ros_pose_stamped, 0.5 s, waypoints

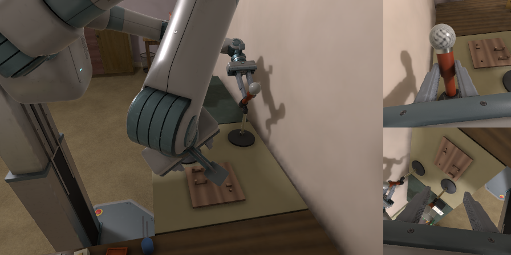R 399 -343 1141, 27 58 -77, -85 -24 -47, 72. L 742 105 1033, 1 -83 -55, -100 -2 2, 32. Base. Camera 320 -722 1494, 16 80 -58, 98 -20 0
right_pose: {position: {x: 0.3988, y: -0.3435, z: 1.1411}, orientation: {x: -0.785, y: 0.521, z: 0.051, w: 0.333}}
right_gripper: {position: 0.0715}
left_pose: {position: {x: 0.7419, y: 0.1045, z: 1.0334}, orientation: {x: 0.632, y: -0.614, z: 0.334, w: 0.336}}
left_gripper: {position: 0.0317}
base: {forward: 0.0000, left: 0.0000, turn_left: 0.000}

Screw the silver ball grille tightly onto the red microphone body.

right_pose: {position: {x: 0.3981, y: -0.3448, z: 1.1409}, orientation: {x: -0.785, y: 0.520, z: 0.051, w: 0.333}}
left_pose: {position: {x: 0.7399, y: 0.1231, z: 1.0065}, orientation: {x: 0.632, y: -0.613, z: 0.333, w: 0.337}}
left_gripper: {position: 0.0014}
base: {forward: 0.0001, left: -0.0002, turn_left: 0.000}
